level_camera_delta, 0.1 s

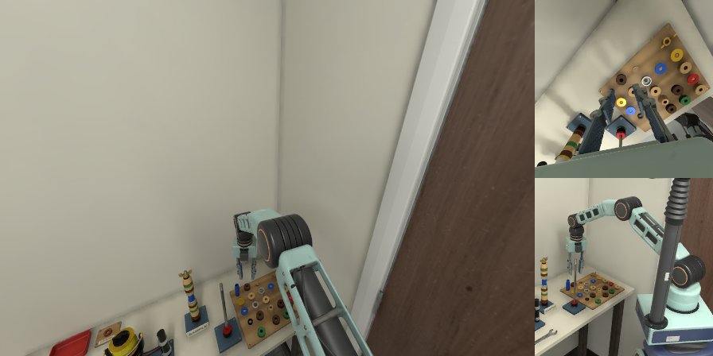R -91 696 576, 0 100 -1, 100 0 0, 41. Base. Camera 800, 0 38 93, 100 0 0

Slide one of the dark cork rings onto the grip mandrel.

R496507507501500501500 B500500500
